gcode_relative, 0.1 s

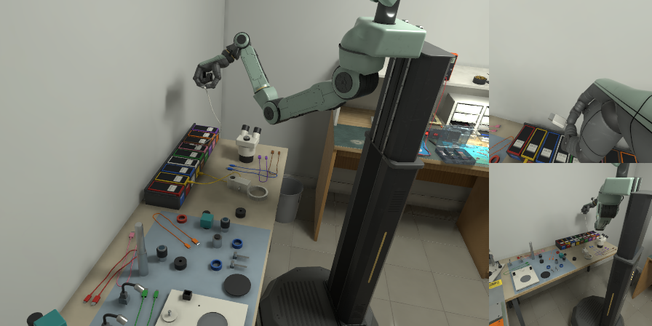R 567 -403 1188, 18 51 -84, 95 -32 1, 0, tips 22 46 129, 26 63 132, 8 54 76, -13 52 68. Base. Camera 572 1127 1745, -11 -85 -52, -99 9 6

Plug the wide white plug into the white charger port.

G91 G1 X-16.6 Y5.7 Z-15.5 A-0.7 B0.2 C-1.1 S0.0
